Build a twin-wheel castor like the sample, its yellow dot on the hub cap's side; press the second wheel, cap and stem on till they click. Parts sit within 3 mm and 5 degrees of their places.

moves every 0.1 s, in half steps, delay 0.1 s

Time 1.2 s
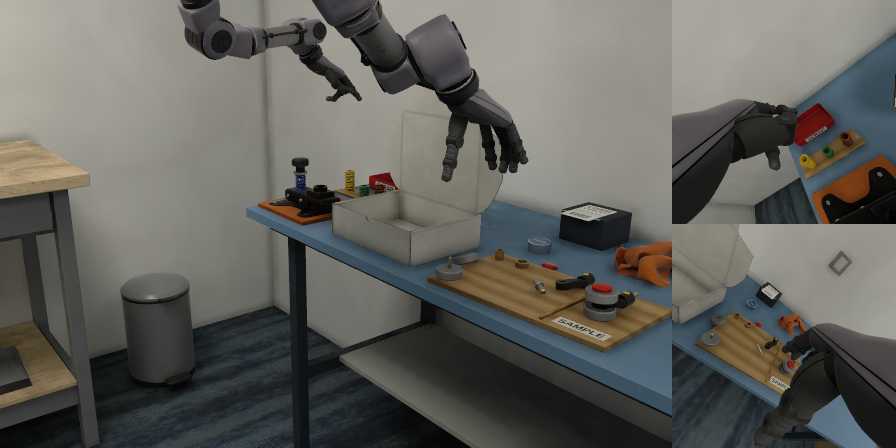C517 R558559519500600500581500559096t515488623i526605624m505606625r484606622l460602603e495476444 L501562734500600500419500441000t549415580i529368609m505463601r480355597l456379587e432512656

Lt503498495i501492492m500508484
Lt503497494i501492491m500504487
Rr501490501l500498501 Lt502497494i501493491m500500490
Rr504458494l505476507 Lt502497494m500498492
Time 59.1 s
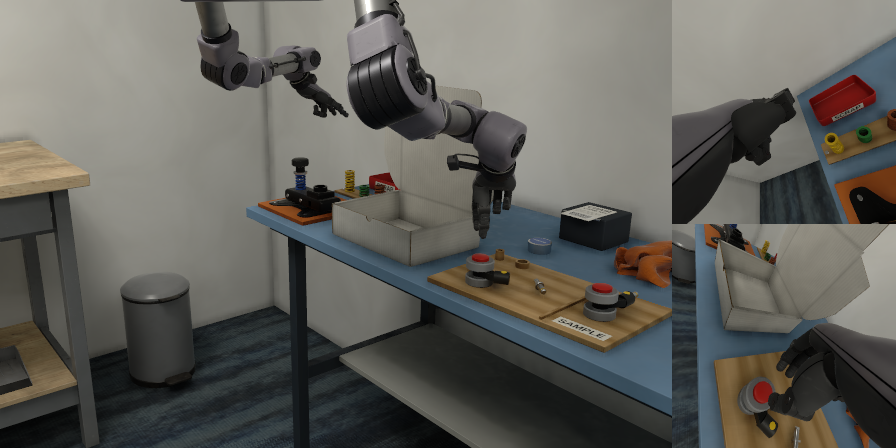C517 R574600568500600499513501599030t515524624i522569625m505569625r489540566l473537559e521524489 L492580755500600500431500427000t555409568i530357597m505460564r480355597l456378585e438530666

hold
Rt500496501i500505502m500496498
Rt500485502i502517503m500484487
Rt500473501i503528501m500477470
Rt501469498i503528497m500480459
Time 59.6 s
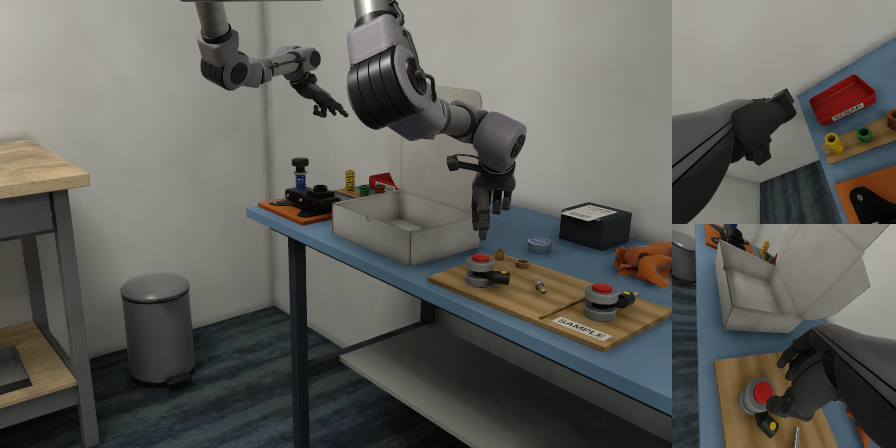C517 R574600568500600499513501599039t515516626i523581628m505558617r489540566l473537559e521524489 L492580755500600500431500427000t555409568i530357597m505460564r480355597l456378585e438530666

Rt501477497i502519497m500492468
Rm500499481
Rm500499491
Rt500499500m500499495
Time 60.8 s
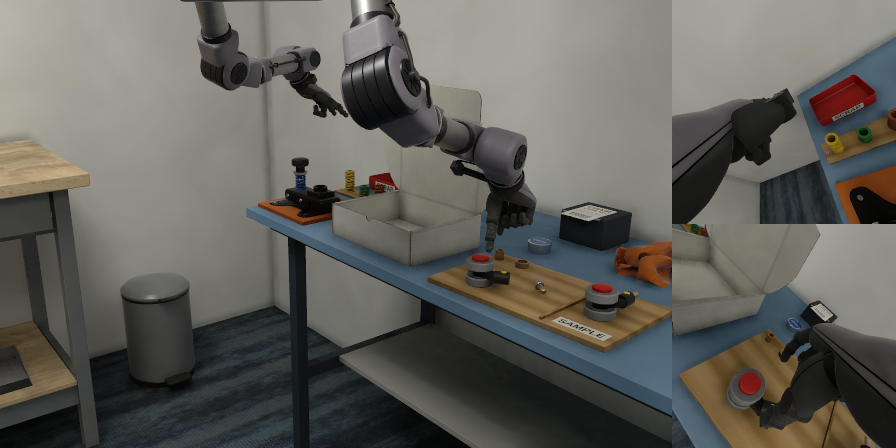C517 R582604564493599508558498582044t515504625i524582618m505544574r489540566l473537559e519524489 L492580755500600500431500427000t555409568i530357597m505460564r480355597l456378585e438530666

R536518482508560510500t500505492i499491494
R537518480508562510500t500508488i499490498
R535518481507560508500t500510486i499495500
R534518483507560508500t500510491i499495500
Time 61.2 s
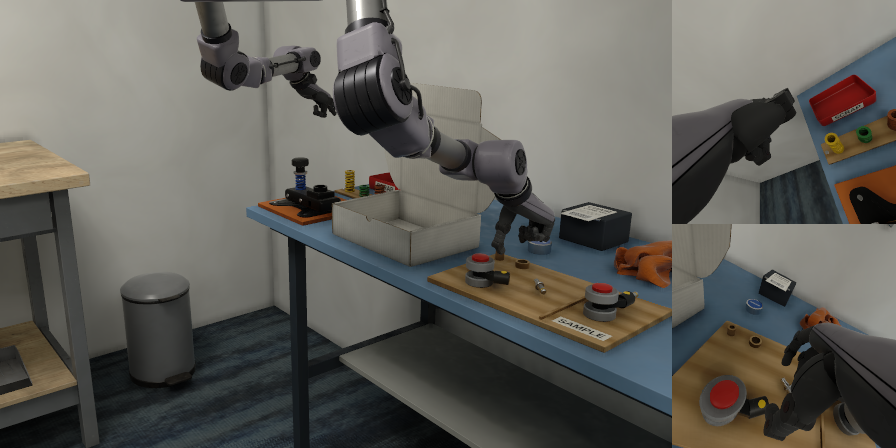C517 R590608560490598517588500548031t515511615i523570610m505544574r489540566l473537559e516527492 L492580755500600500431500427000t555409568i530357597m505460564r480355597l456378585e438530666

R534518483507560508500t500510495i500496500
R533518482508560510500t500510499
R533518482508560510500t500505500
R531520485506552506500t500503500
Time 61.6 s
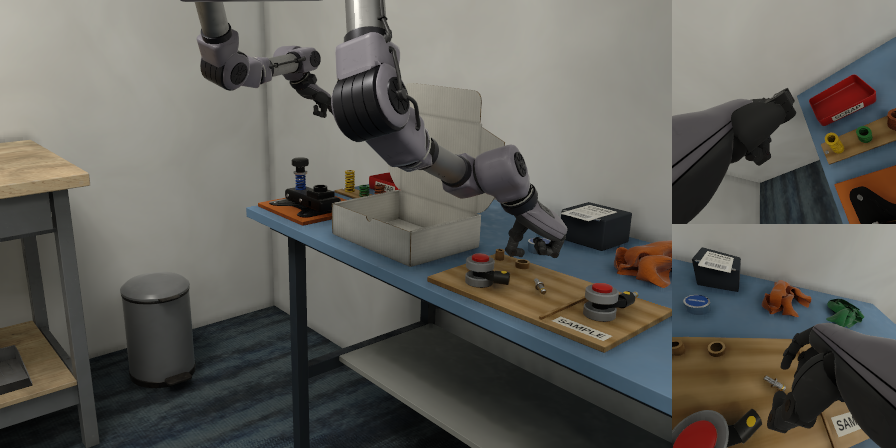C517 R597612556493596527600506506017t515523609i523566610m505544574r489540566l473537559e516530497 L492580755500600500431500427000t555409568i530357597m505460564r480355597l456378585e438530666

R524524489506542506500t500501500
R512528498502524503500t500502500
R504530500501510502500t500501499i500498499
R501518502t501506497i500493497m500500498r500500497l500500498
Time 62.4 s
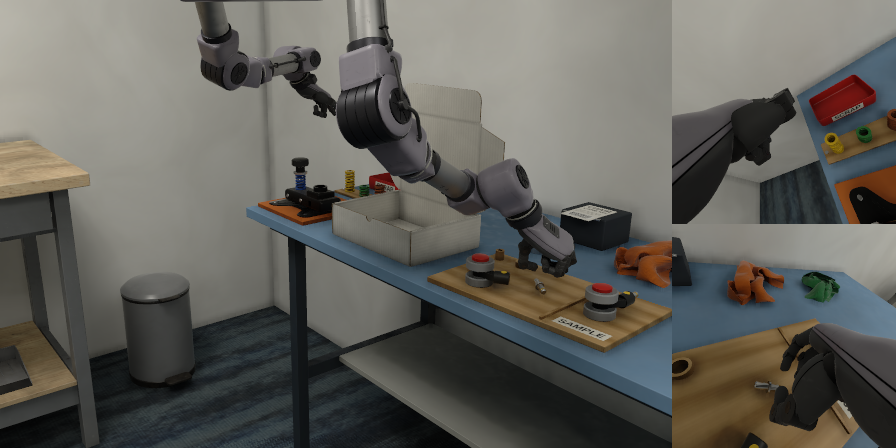C517 R602619555497595531598510480012t516527608i522564609m505543574r489540566l473537560e517535505 L492580755500600500431500427000t555409568i530357597m505460564r480355597l456378585e438530666

R501518502497500499500i500501500
R500534504
R498536505
R500534504
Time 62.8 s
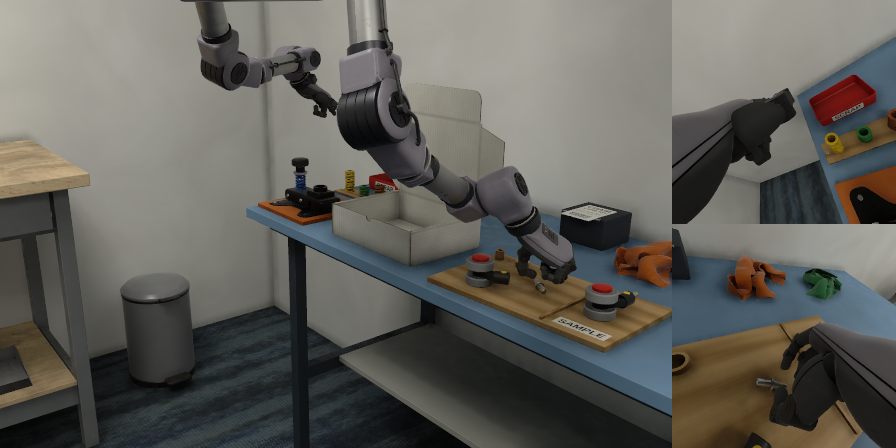C517 R602623556497595530598509480013t516527609i523565609m505544574r489540566l473537560e518536508 L492580755500600500431500427000t555409568i530357597m505460564r480355597l456378585e438530666

R501530502
R499524503
R498516501
hold
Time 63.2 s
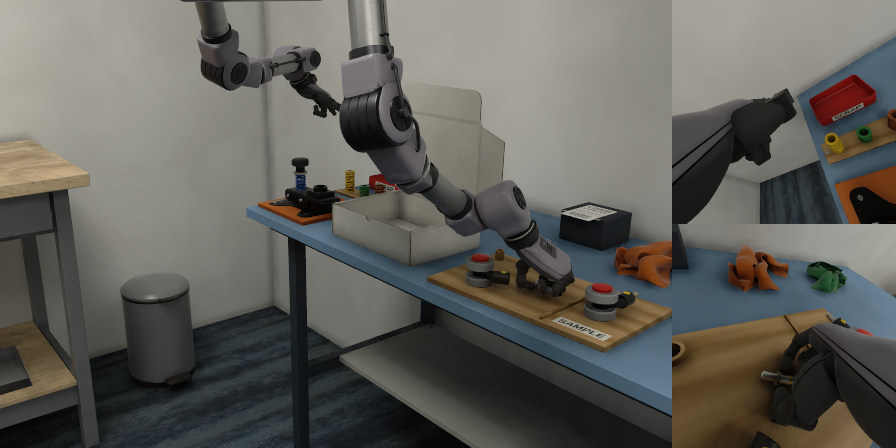C517 R602629556497595530598510480013t516527609i523565609m505544574r489540566l473537560e519538513 L492580755500600500431500427000t555409568i530357597m505460564r480355597l456378585e438530666

hold
hold
R500500500500502500500t500502500i500499501
Rt500506500i500496501
Ri500495500
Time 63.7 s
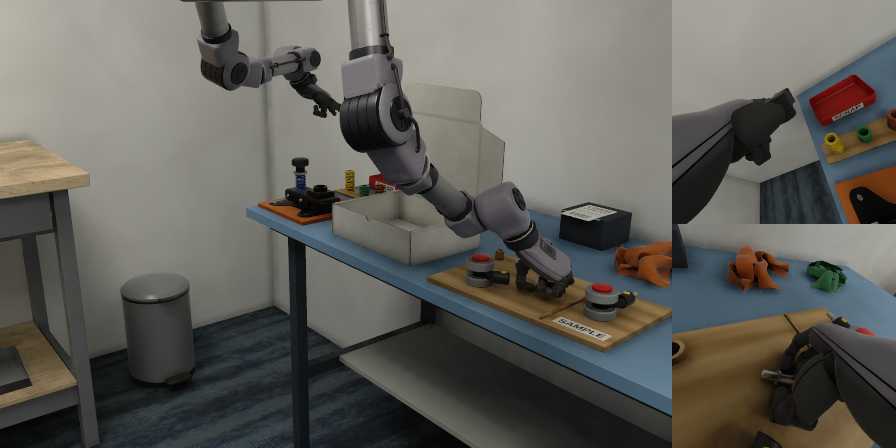C517 R602630556497595530597509480012t516527609i523565609m505544574r489540566l473537560e519538513 L492580755500600500431500427000t555409568i530357597m505460564r480355597l456378585e438530666

R498502501500498500500i500495500
Ri500495500
R500500500500498500500t500501500i500495500
Rt500502500i500495500
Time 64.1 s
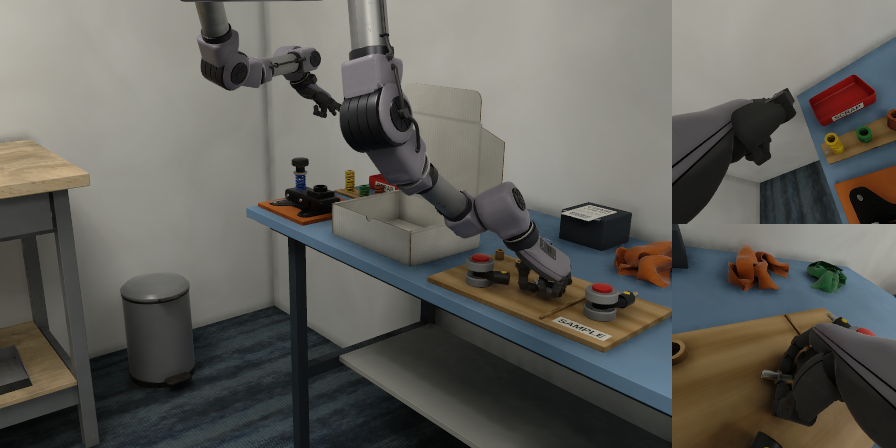C517 R602630556497595530598509480004t516533609i522560610m505544574r489540566l473537560e519538513 L492580755500600500431500427000t555409568i530357597m505460564r480355597l456378585e438530666

R500500500500502500500t500503500i500495500
R500500500500500500500t500501500i500500499
R498498501t500503498i500497498m500500499r500500499l500500499
R498486501t501507496i500493495m500500497r500500497l500500497
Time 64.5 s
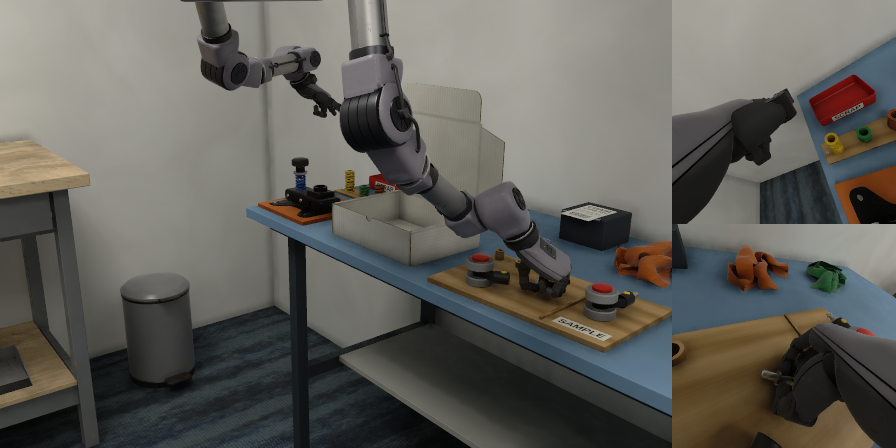C517 R602629556497595530598509480001t516534609i522556610m505544574r489540566l473537560e519538513 L492580755500600500431500427000t555409568i530357597m505460564r480355597l456378585e438530666

R500472500t501509495i499490495
R502466499500502500500m500500497r500500497
R500468500t502509496i499491495m500500497r500500497l500500498
R500480500m500500497l500500498
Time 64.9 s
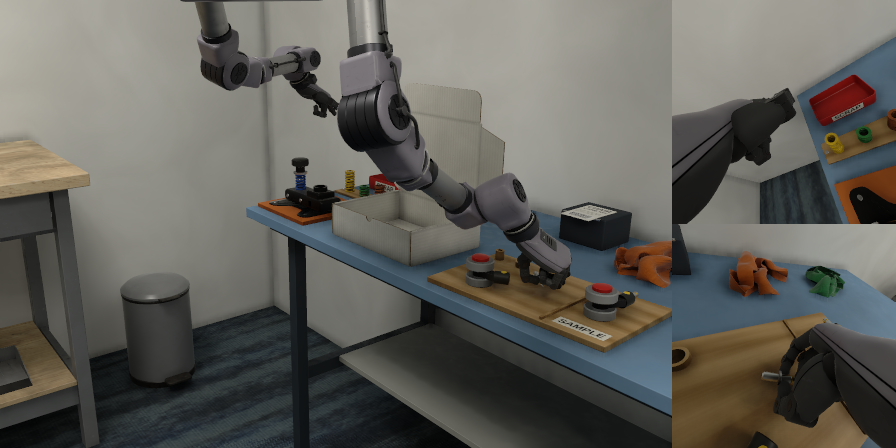C517 R602625556497595530598509480000t515535608i522555609m505544571r489540563l473537557e518537510 L492580755500600500431500427000t555409568i530357597m505460564r480355597l456378585e438530666

Rm500500497r500500497l500500498
R500500500m500500497r500500497l500500498
hold
R502496503500498500500m500500497r500501497l500501498 L498500497
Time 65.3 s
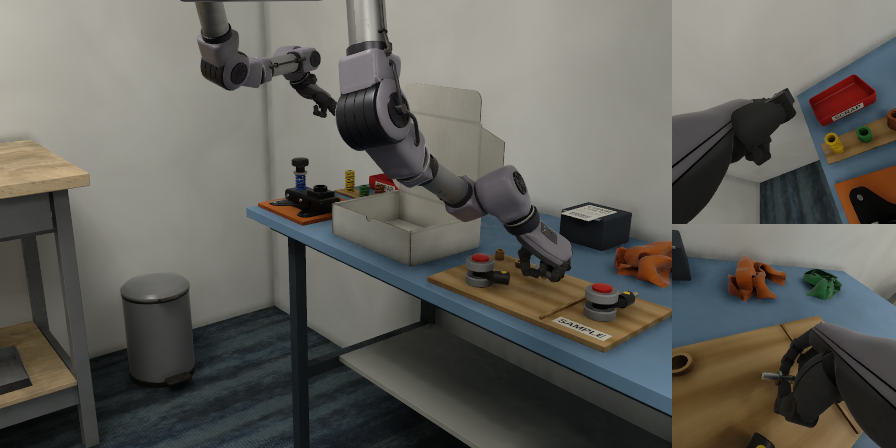C517 R602622556497595530598509480000t515535608i522555609m505544567r489540560l473537554e517536508 L492580755500600500431500427000t555409568i530357597m505460564r480355597l456378585e438530666

R506478515496486497500 L492500477500504500500
R511454528495474496500 L483498452500508500500
R514432542492462493500m500501498r500501499l500501499 L475498427500512500500
R517420552491452491500 L473496414500514500500
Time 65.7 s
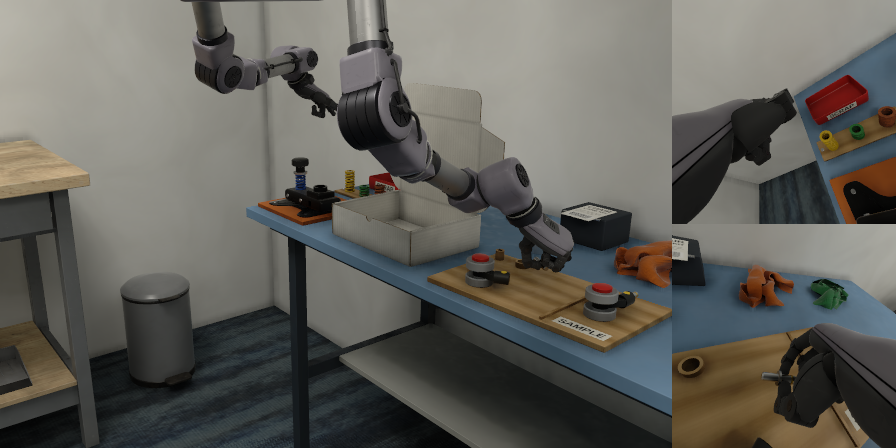C517 R603617560496596528599507490000t515535608i522555609m505544565r488541557l473538553e518536507 L490580750500600500429500429000t555409568i530357597m505460564r480355597l456378585e433532663

R520414557491448491500 L470496409498514501500
R521410559491448491500i499491495r500501499l500501499 L468496406497516499500
R519412558491450491500 L467496408497516499500
R520410560491448491500 L467496408500516500500
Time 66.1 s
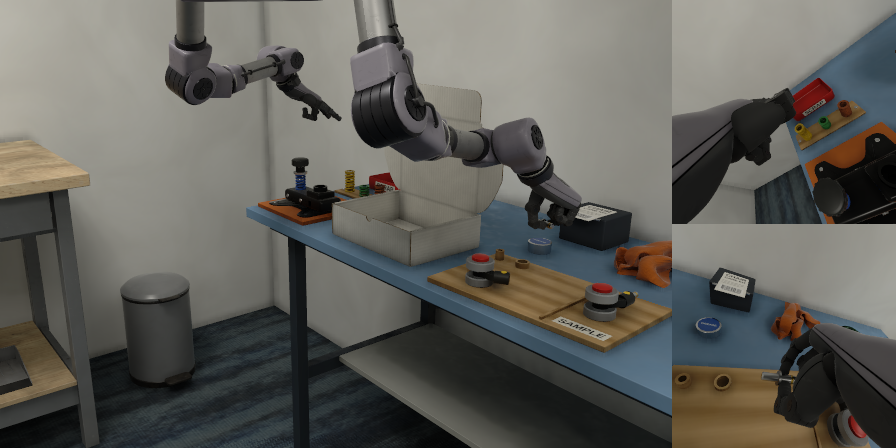C517 R607599571494598519597501525000t515535608i522555609m505545563r488542556l472539552e524534505 L484579731500600501422500437000t555409568i530357597m505460564r480355597l456378585e418537650

R520412557489448492500 L472496422500512500500
R520410557489448492500 L478498432497510499500
R519414558491448491500 L485498453497508499500
R519414558491450491500 L489498467498506501500
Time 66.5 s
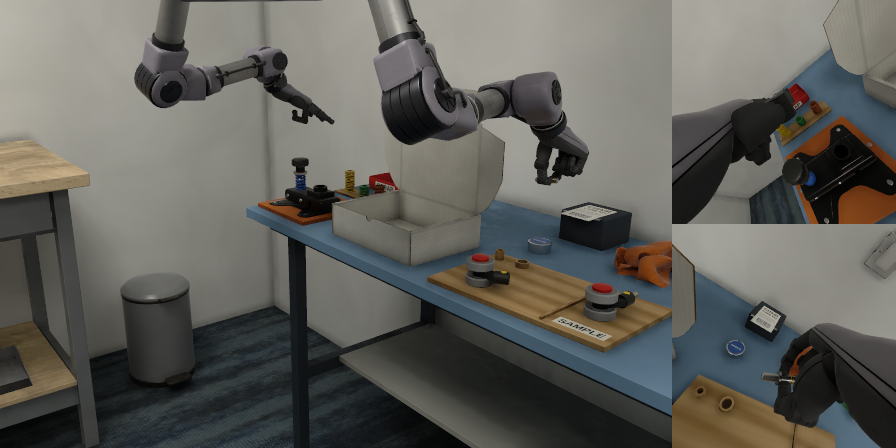C517 R611580583495599509580499560000t515535608i522554609m505545563r488543555l472540551e536533507 L478578713500600501416500445000t555409568i530357597m505460564r480355597l456378585e404536640

R516422550492454493500 L493500483
R514432542493460495500 L497500495
R510454531495472496500
R508468523496482497500
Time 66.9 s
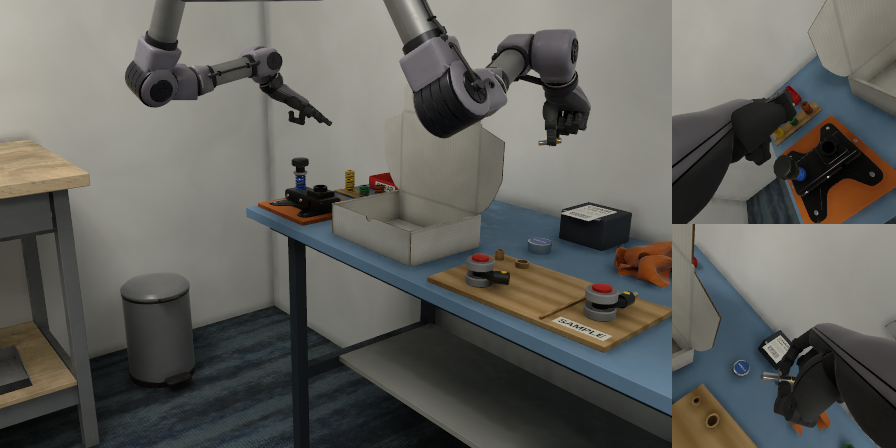C517 R614563594499600501555500583000t515535608i522554609m505545563r488543555l472540551e548531514 L476578709500600500415500447000t555409568i530357597m505460564r480355597l456378585e401536637

R502484512498490501500
hold
hold
hold
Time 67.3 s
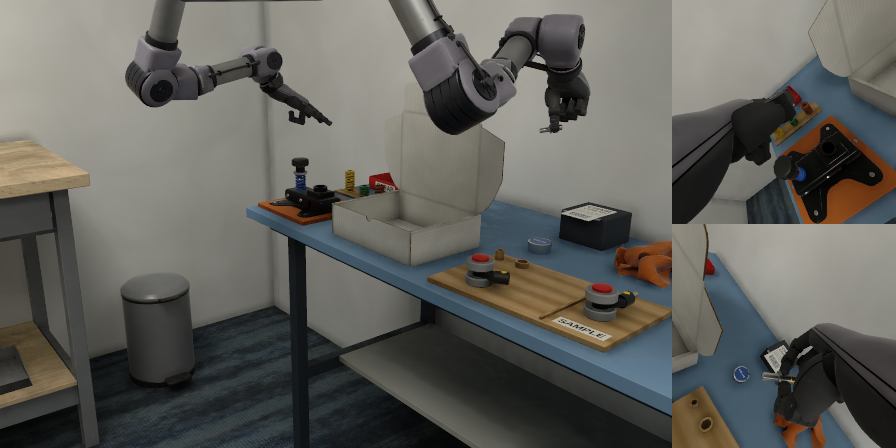C517 R615559597499600499547501588000t515535608i522554609m505545563r488543555l472540551e552531518 L476578709500600500415500447000t555409568i530357597m505460564r480355597l456378585e401536637

hold
B496495496
B489486490
B480477483
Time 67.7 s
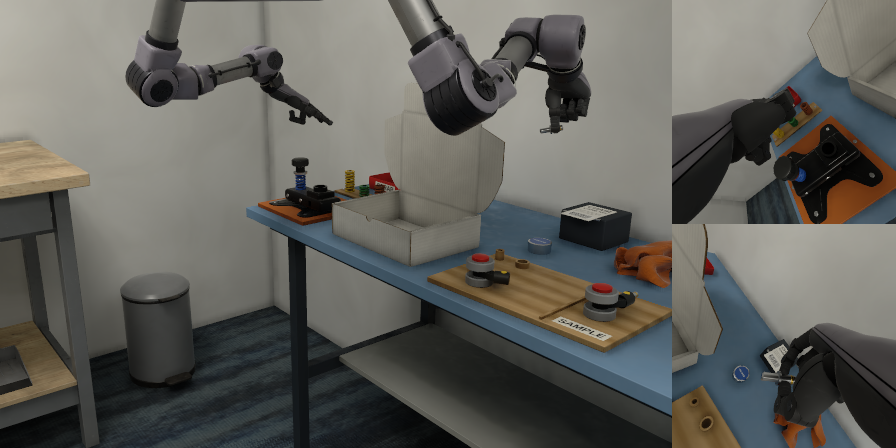C517 R615559595499600500548500588000t515535608i522554609m505545563r488543555l472540551e552531517 L478578708500600500415500448000t555409568i530357597m505460564r480355597l456378585e402536637

B473468476
B466461470
B462456467
Rt504509496i499490494 B459453465
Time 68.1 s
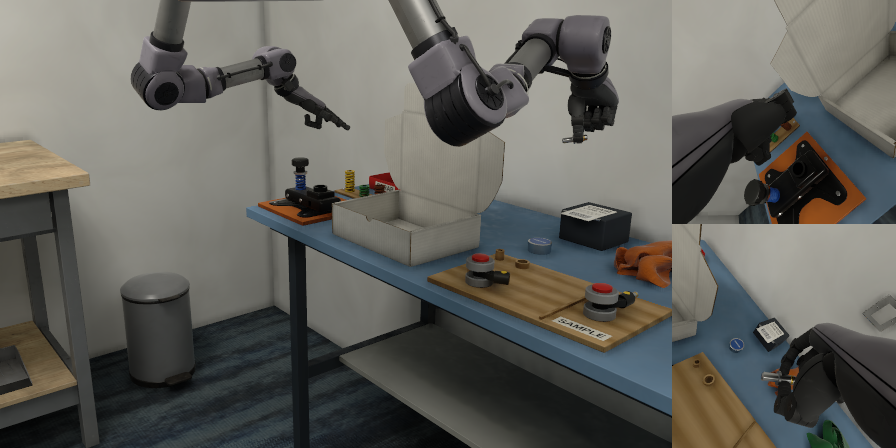C517 R618559564499600500554501584000t515535608i522554609m505545563r488543555l472540551e549531494 L490578687500600500411500455000t555409568i530357597m505460564r480355597l456378585e408536624

B457451463
R500500496499500498500 B459453464
B462456466
B465460469
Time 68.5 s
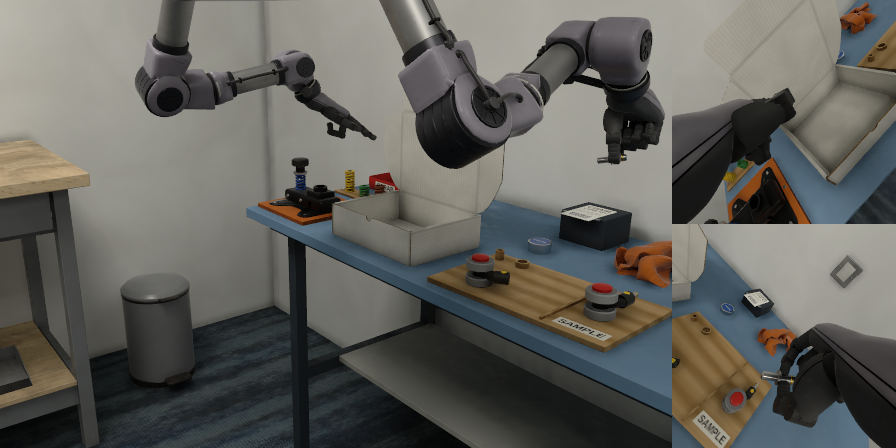C517 R618559519500600500563500577000t516535608i522554609m505545563r488543555l472540551e542531458 L504578656499600500406499465000t555409568i530357597m505460564r480355597l456378585e415536603

B470465473
B476472479
B484482486
B493492493
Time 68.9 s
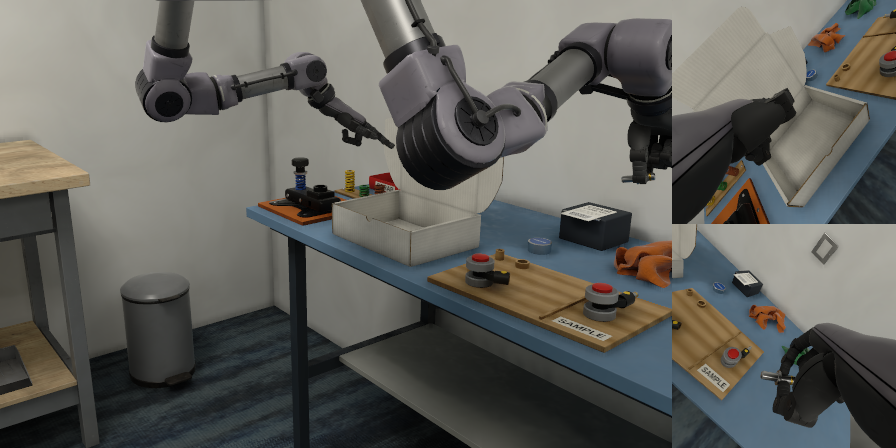C517 R615559489500600500569500573000t516535608i522554609m505545563r488543555l472540551e534531432 L511578634500600500404500472000t555409568i530357597m505460564r480355597l456378585e420536586

hold
hold
hold
hold
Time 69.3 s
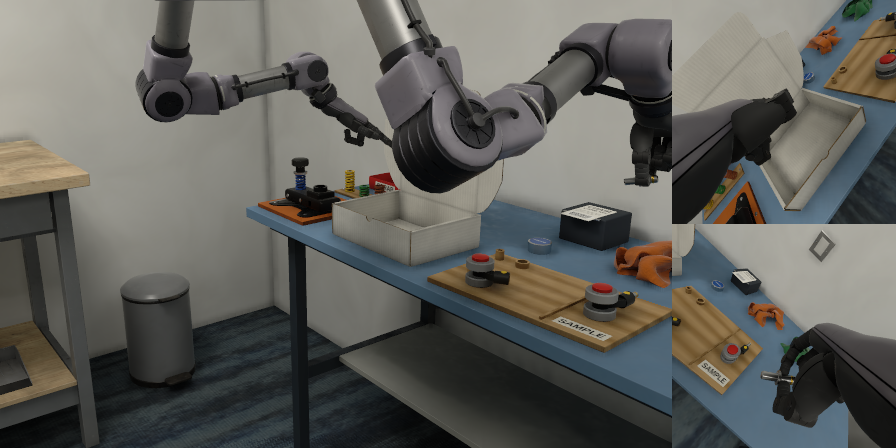C517 R615559488500600500569500572000t516535608i522554609m505545563r488543555l472540551e532531428 L512578633500600500404500473000t555409568i530357597m505460564r480355597l456378585e420536584

hold
hold
hold
hold
R496518518504500500500 L512516480500508500500
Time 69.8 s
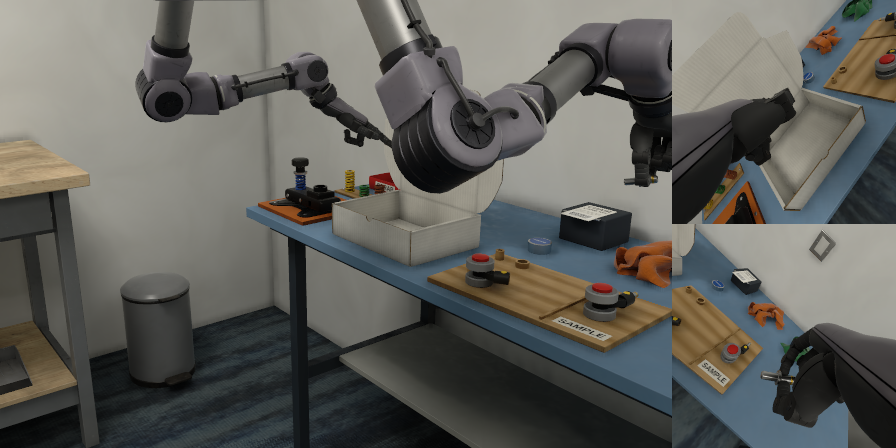C517 R615559488500600499569500572000t516535608i522554609m505545563r488543555l472540551e532531429 L512578633500600500404500473000t555409568i530357597m505460564r480355597l456378585e420536585

R492538539509498500500 L525532459499518498500
R486554558512498500500 L537546438499526498500
R484564571513496499500 L544554427501532497500
R483570573516496500500 L547558424500532496500
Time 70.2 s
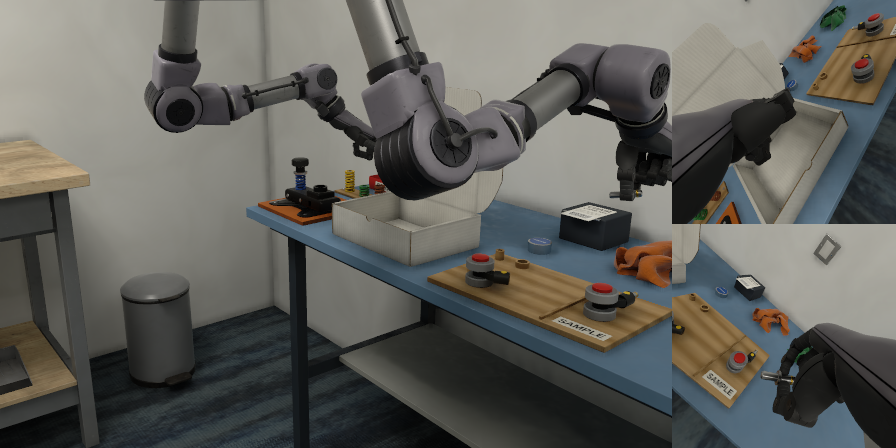C517 R613568497500600506569496573000t516535608i522554609m505545563r488543555l472540551e528536437 L518586623500600500401500487000t555409568i530357597m505460564r480355597l456378585e426539577

R483572573516498500500 L546562422498532497500
R483568573516498500500 L543564428498530497500
R483568573516496500500 L542566431500530496500
R483570573516496500500 L540572432501528497500
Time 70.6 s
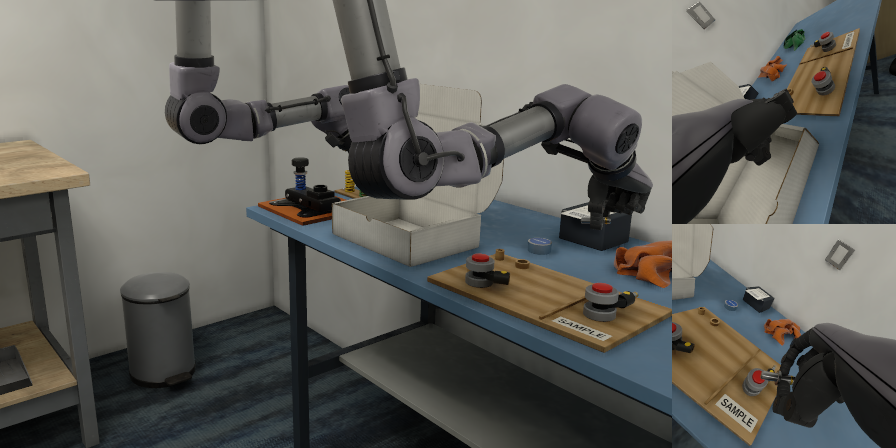C517 R609583514499598518567487573000t516535608i522554609m505545563r488543555l472540551e521541453 L528599607503600499401503511000t555409568i530357597m505460564r480355597l456378585e439543563

R482570571516498500500 L539574435499528498500
R483568573515498498500 L539576437499528498500
R483568573515496498500 L536574441501526497500
R483570573516496500500 L532568443500524496500
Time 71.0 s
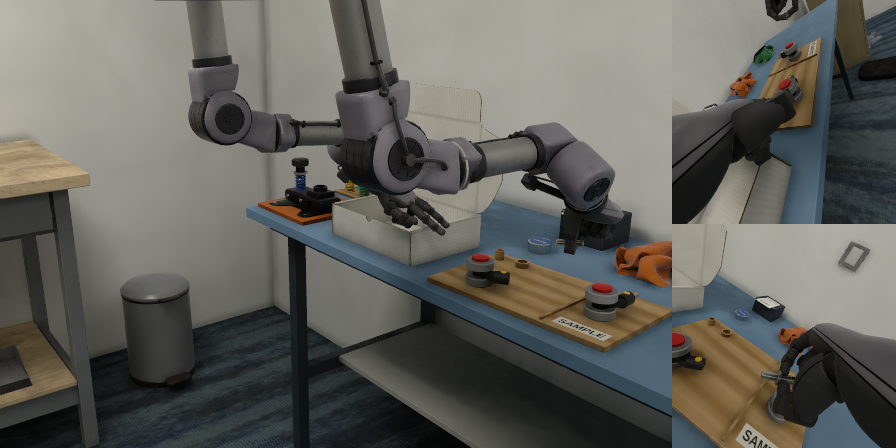C517 R605599530498596529565479573000t516535608i522554609m505545563r488543555l472540551e519542466 L537616593504600498405504532000t555409568i530357597m505460564r480355597l456378585e451544557

R486568570516498500500 L527556453498520497500
R484568571516498500500 L520542466499514498500
R482570571516498500500 L514530476500510500500
R484560562513498499500 L508514489
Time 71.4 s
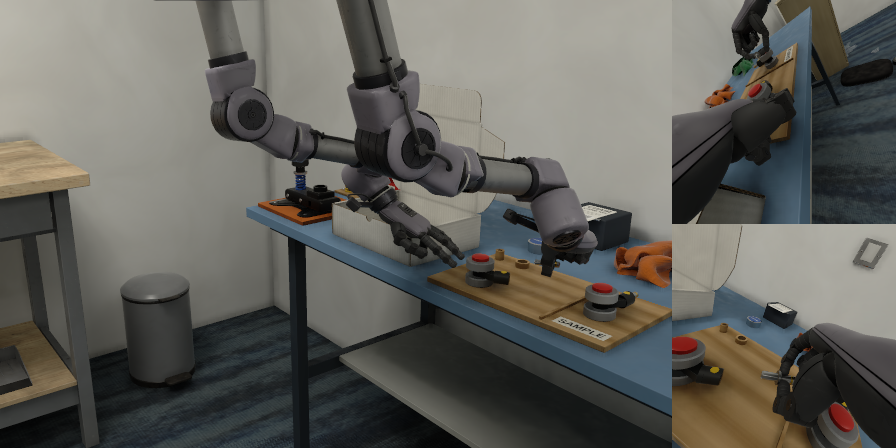C517 R602614546497591541563470572000t516535608i522554609m505545563r488543555l472540551e524540476 L542627583506600497410506544000t555409568i530357597m505460564r480355597l456378585e461542556

R483554548509498500500
R483538528504498500500
R484526513
R489516504
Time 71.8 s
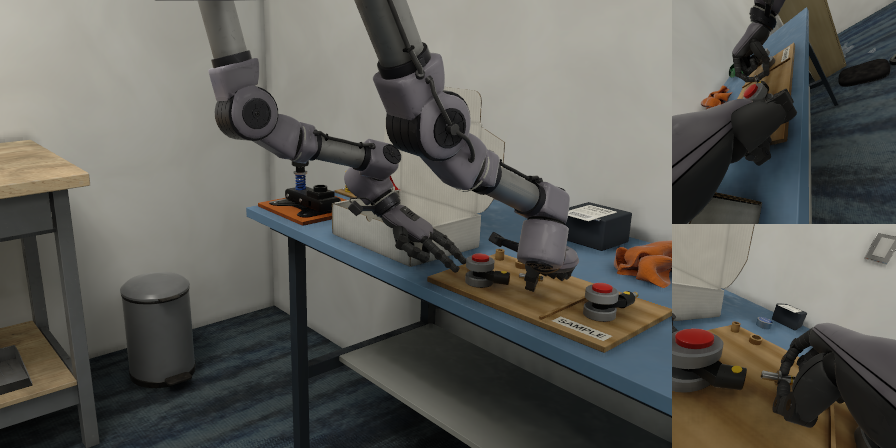C517 R598624556497589546562466570000t516535608i522554609m505545563r488543555l472540551e535535485 L543628582505600497411506545000t555409568i530357597m505460564r480355597l456378585e463542557

hold
hold
hold
R497500502501498502500 L505506497
R491500505501494502500 L509512495
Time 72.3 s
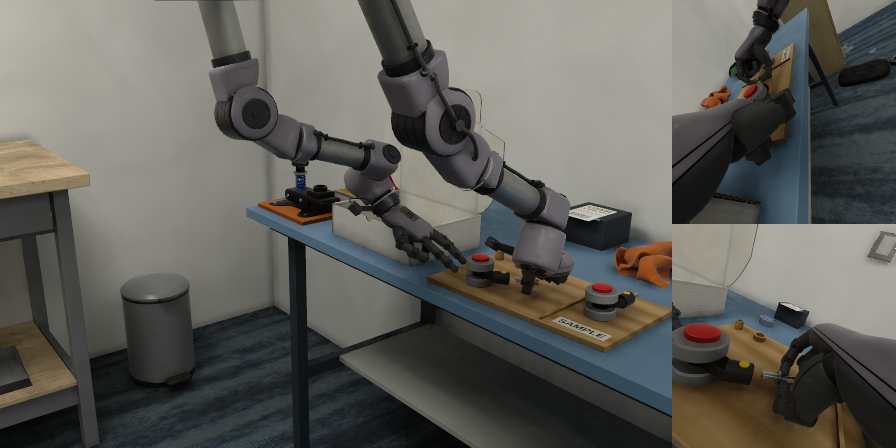C517 R597625556497589546562466571000t516535608i522554609m505545563r488543555l472540551e537534486 L543628582505600497411506545000t555409568i530357597m505460564r480355597l456378585e463542557

R489500504500492500500 L511514491
R487500505 L510514492
R484500504500498500500 L510514492
R482500508 L509512495
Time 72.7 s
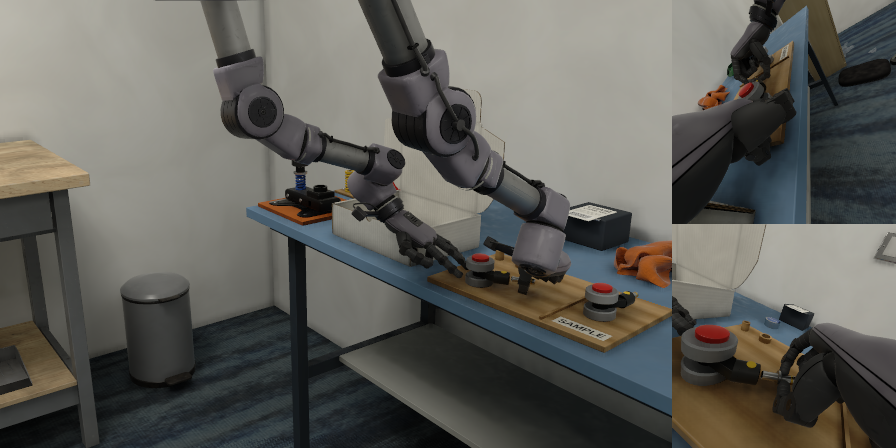C517 R595625557494589546559466573000t516535608i522554609m505545563r488543555l472540551e536534486 L545631581505600497411506545000t555409568i530357597m505460564r480355597l456378585e466541557

R481500506 L505506497
R483498507 L502502499
R485500506 L505500497501500497500
R488500507 L509500495
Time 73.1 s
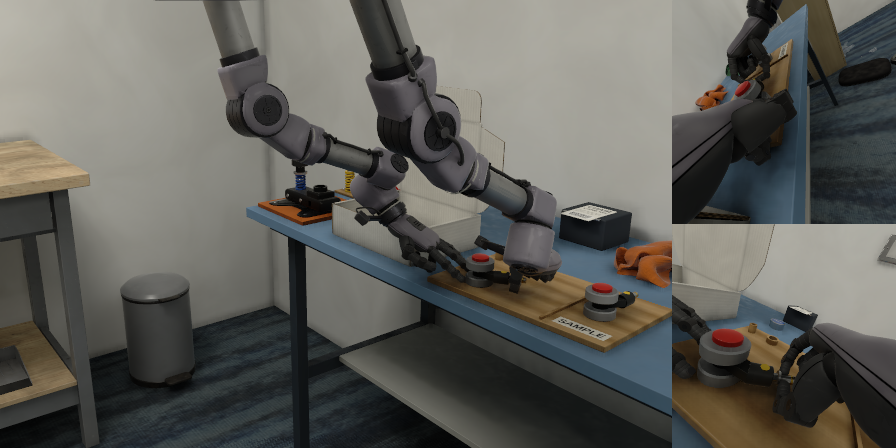C517 R591625558494589546559466573000t516535608i522554609m505545563r488543555l472540551e531536486 L546633580505600497411506545000t555409568i530357597m505460564r480355597l456378585e468541558

Rt502509497 L505500497500500500500
R497502502 L502500499
Li501495492
Li501494491
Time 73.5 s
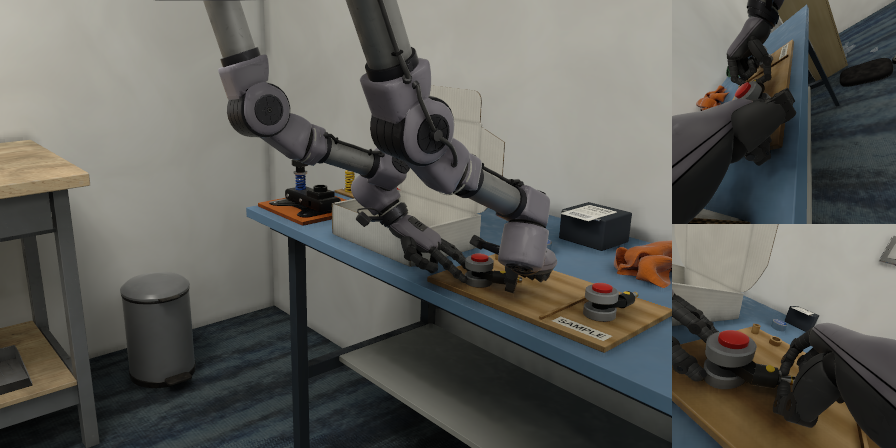C517 R590625559494589546559466573000t515535608i522554609m505545563r488543555l472540551e530537486 L547633580506600497411507545000t555409568i530357598m505460564r480355598l456378585e469541558

R497500502t503512495i499488492r500500501 Li501495493
R490502508t505519489i499482486m500500501 L503500498i501495493
R482502512t505524486i498478482 L504500495i501495493
R476504515t506524486 L508498493
